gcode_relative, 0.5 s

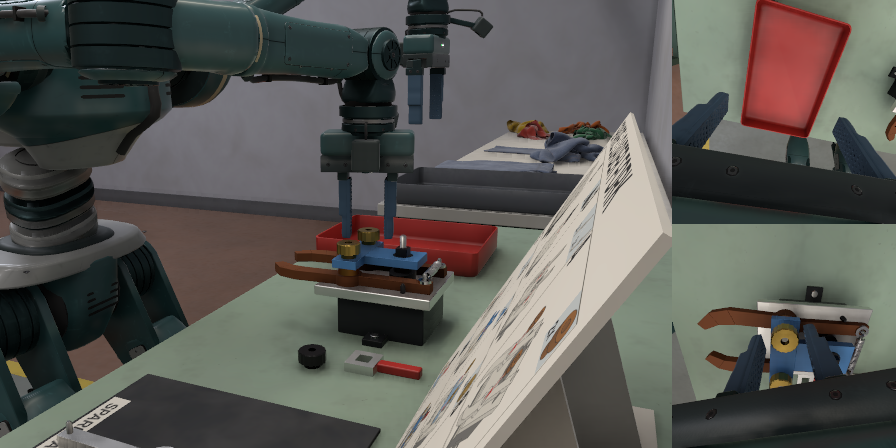R 464 18 108, -1 0 -100, 96 29 -1, 41. L 458 299 231, 0 0 -100, 0 -100 0, 110. Base. Camera 727 -672 294, -40 89 -24, 91 40 -2

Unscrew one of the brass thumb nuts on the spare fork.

T1 G91 G1 X0.0 Y0.3 Z-4.5 A0.0 B0.0 C-7.5 S41.0
